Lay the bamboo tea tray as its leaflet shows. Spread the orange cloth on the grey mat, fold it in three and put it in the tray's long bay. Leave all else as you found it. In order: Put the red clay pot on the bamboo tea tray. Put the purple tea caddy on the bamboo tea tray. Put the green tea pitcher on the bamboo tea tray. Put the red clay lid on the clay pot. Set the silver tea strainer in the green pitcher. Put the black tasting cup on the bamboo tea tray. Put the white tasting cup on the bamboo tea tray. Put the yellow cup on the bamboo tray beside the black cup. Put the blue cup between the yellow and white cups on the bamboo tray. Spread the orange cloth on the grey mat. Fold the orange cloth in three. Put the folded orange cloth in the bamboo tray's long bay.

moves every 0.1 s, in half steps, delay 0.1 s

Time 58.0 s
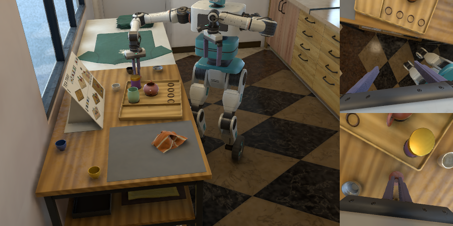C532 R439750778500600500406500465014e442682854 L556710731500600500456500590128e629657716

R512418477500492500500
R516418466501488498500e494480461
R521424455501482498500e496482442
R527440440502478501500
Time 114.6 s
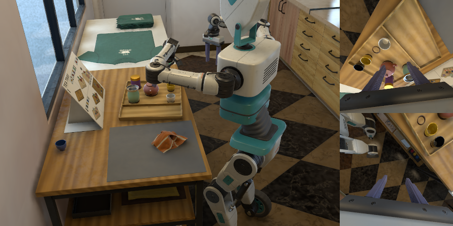C532 R560722751500600500429500571066e632672762 L476726695467592521449501414077e479668611

L437498411501472507500
L430508417503482510500
L424516421504490512500
L421520424503494514500
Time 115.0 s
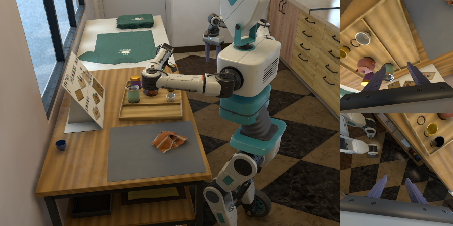C532 R560722751500600500429500571066e632672762 L461726676458589516465501406077e475668594

L423520425503494514500
L423518423504494512500e506508416
L423518423505494513500
L421518424505494515500
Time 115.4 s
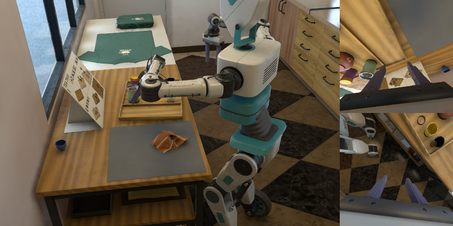C532 R560722751500600500429500571066e632672762 L444730659449584517470501405077e475671575

L423520423503494514500
L423518423504492512500
L423518423503494514500
L422518422503494514500
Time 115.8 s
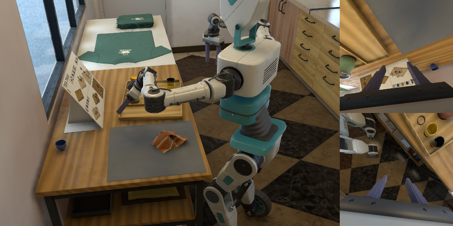C532 R560722751500600500429500571066e632672762 L428734642439578517474501403077e480674558

L421518424503494514500
L423518425503494514500e521500459
L422516427504492512500e518498466
L418512432504492510500
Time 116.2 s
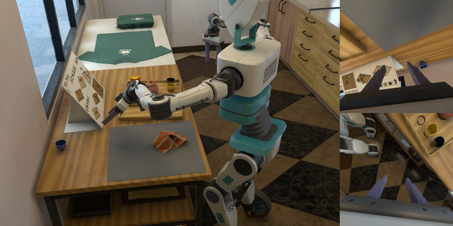C532 R560721751500600500429500571066e632672762 L411738624431571515479500402077e485676547

L414512436503492510500
L408510445500490506500
L404508450500488504500
L402506455501488503500
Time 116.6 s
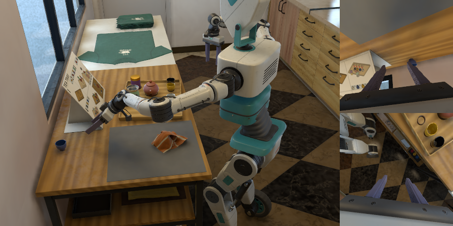C532 R560721751500600500429500571066e632673762 L391741611426567511486500401077e486677545

L402506455500488500500
L403506458500486500500
L406508459499488502500
L422510468499490502500
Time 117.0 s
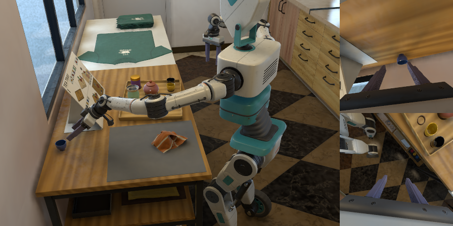C532 R560722751500600500429500571066e632673762 L370742600425566504495500400077e481679555

L441512476499492502500
L462512487
L481510494502496501500
L492506499
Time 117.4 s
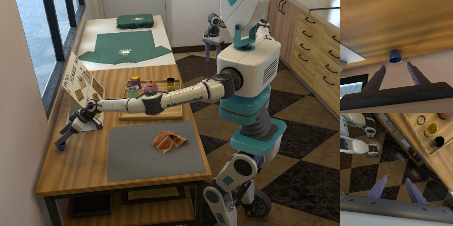C532 R560722751500600500429500571066e632673762 L358745595425566500500500400077e477683567

hold
hold
hold
hold
L499510502498502499500
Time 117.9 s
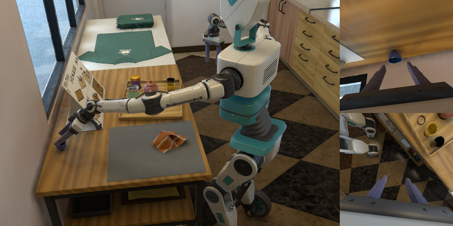C532 R560722751500600500429500571066e632673762 L358745595425566500501501400077e477683569

L498522504
L498534504
L497538501499500502471
L497530501
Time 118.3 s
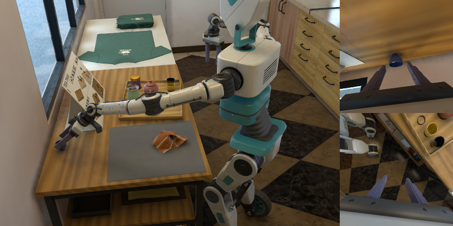C532 R560722751500600500429500571066e632673762 L357751595425566500500500400077e477686572

L500518500
L500506500
hold
hold
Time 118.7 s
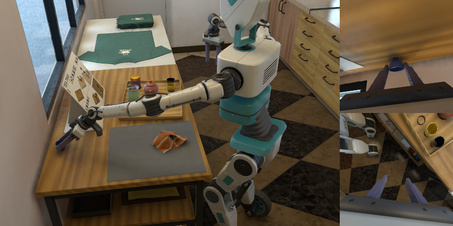C532 R560722751500600500429500571066e632673762 L357754595424565500500500400052e477688574

hold
hold
L500502500
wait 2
L502494501
L504488502
L512476507500502500500e502476475
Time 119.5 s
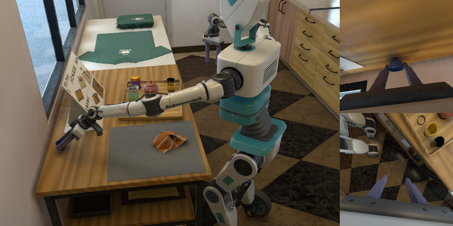C532 R560722751500600500429500571066e632673762 L357753595424565500500500400052e477688573

L524468514500504500500e507466457
L543462522500506500500
L559460531500508500500
L574458541501508498500
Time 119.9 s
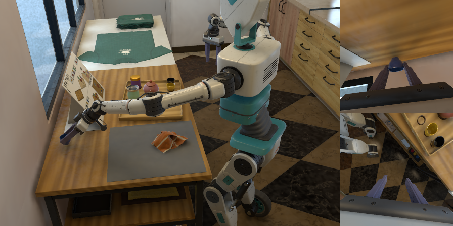C532 R560722751500600500429500571066e632672762 L364746599424565502496499400052e478682565

L584462548501510498500
L590464550500510500500
L592464551500510500500
L591464552500512500500
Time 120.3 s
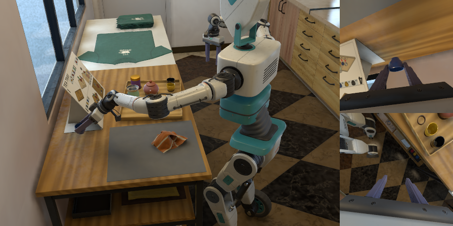C532 R560722751500600500429500571066e632672762 L383738610424565508489499401052e483677552

L591466552501514498500
L589468556501516498500
L590472561500518500500
L588476564500520500500e503488493
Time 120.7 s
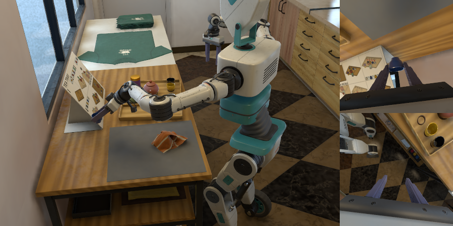C532 R560722751500600500429500571066e632672762 L403731622426565516479500402052e486675545

L586478570501524498500
L587480572499528497500
L586482574499530497500
L586482574501532498500
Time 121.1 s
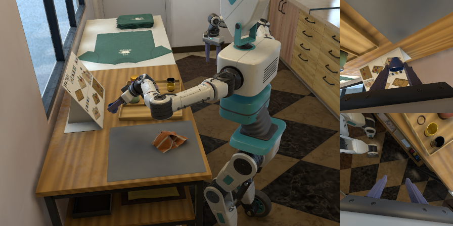C532 R560722751500600500429500571066e632672762 L422726637430566529461499408052e486674545

L586482574501532498500
L586482574500530500500
Re501500498 L586482574500530500500e484488528
Re501500498 L587484572501530498500e484486533
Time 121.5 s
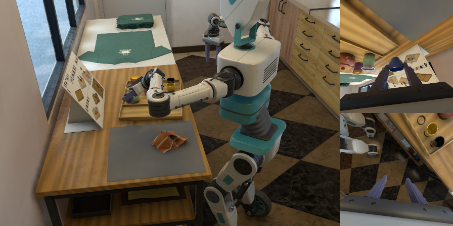C532 R560722751500600500429500571066e632672762 L440722654439566545441500420052e484673548

L586488574501530498500e483490543
L581498577500528500500
L576504579500526500500
L573514580500522500500
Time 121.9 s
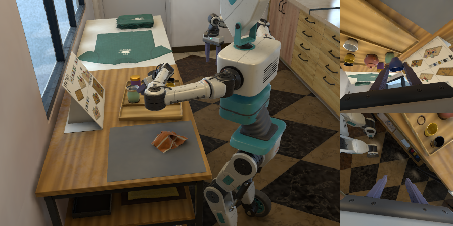C532 R560722751500600500429500571066e632672762 L458720671450566556425500434052e480671557

L570524583501520498500
L565530585501520498500
L565532585500520500500
L565534585502520501500e494516582
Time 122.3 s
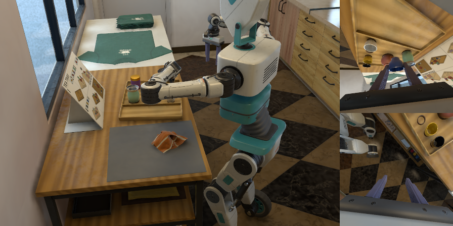C532 R560722751500600500429500571066e632672762 L473726690460567563415500447052e475673574

L565534583502520501500e501518582
Re499508502 L562534580502518501500e504518580
L558538576500516500500e508524575
L548540563500514500500e512530561
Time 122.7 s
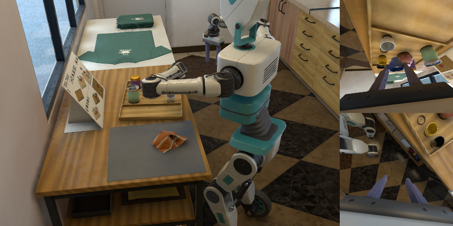C532 R560722751500600500429500571066e632672762 L487734708469566569409500459052e475677593

L539544548501512498500e512532544
L525544530503508499500e510528528
L513538516
L504528506
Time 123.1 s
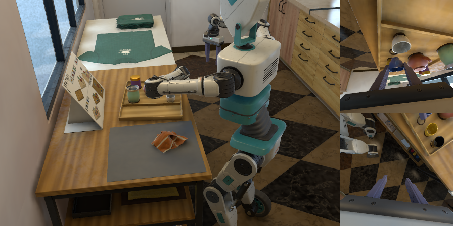C532 R560722751500600500429500571066e632673762 L494743718475566571406500466052e477684604

L500518500
L501510498
hold
hold
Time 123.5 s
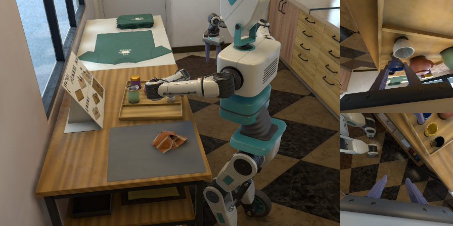C532 R560722751500600500429500571066e632673762 L494747718475566571406501466052e478687605

hold
L499502502
L497504501
L497510501
L495516502
L497518503
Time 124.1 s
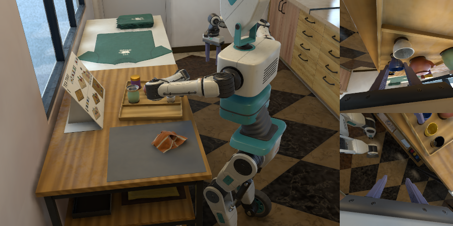C532 R560722751500600500429500571066e632673762 L494748718475566571406500466052e478687605

L499518502
L500512500
L500508500500500500515
hold
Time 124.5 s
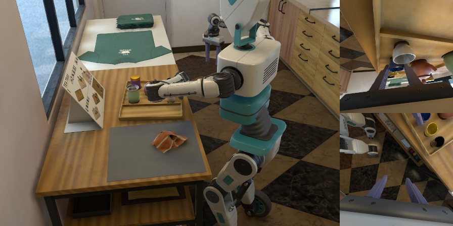C532 R560722751500600500429500571066e632673762 L493751719475566571406500466052e478689605

hold
hold
hold
hold
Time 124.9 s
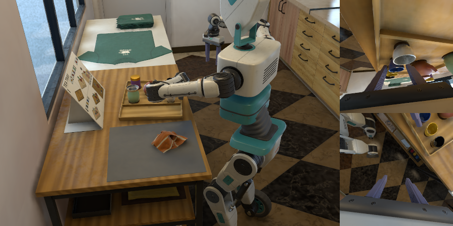C532 R560722751500600500429500571066e632673762 L493752719475566571406500466067e479690605

R495498491500500500479 L500492500
R488496482 L500482500
R479492467 L500468500
R470488453500502500500 L500452500
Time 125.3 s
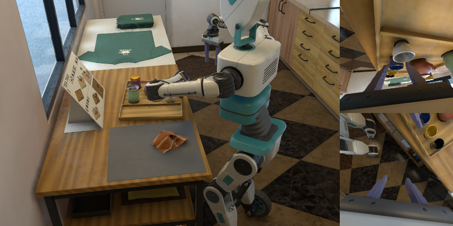C532 R558721749500600500429500571066e630672762 L493749719475566571406500466067e478689605

R458484435499504502500 L500436500
R448482422499506502500 L498424499
R444482414e414476495 L500418500
R441480413498504499500e413462490 L500420500
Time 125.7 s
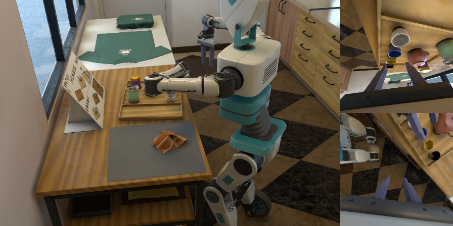C532 R549717734500600500431500573045e617671763 L493734719475566571406501466067e477680605

R442480414498506499500e415464485 L500430500
R447480418e416474478 L500446500
R455484430499504502500e431484478 L500466500
R462486445e444482477 L499476502
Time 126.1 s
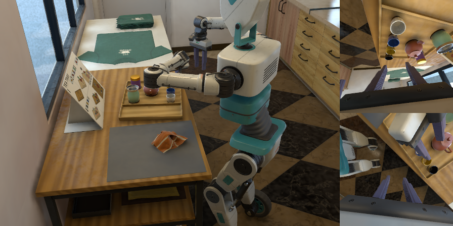C532 R537713715500600500434500575045e597664759 L493720719475566571406500466067e477671604

R476492464e466484484
R485494479e484486491
R493498491500502500500e492490494
Re498498499
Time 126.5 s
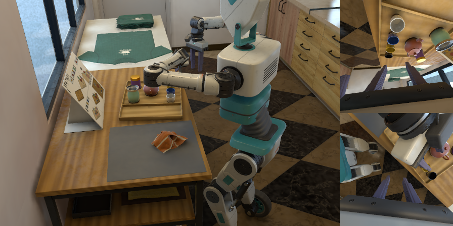C532 R532711708500600500435500576045e589660755 L493719719475566571406500466067e477669604

hold
hold
L490498498500500500479
L478496495500498500500
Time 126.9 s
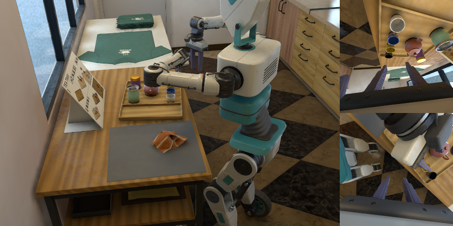C532 R532711708500600500435500576045e588660755 L493719719475566571406500466067e477669604

L460492492500494500500
L442490489500492500500
L421488483500490500500
L405486478500488500500
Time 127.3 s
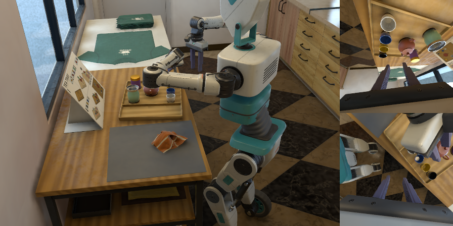C532 R532711708500600500435500576045e588660755 L483717717472566570408501462046e476668600

L399484478500488500500
L401484479499488502500
L414486482499490502500
L431490485500490500500
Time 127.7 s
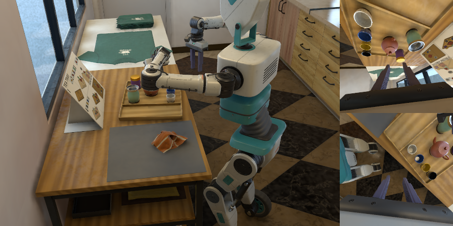C532 R532711708500600500435500576045e588660755 L461714711465566567411500454046e475667593

L454492490
L472496495500496500500
L486498497
hold
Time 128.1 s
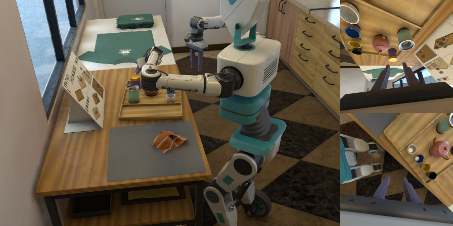C532 R532711708500600500435500576045e588660755 L452712709463566565413500450046e475667590

L500500500
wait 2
L498498504502500501500
L494490508508498501500
L491476518514498502500
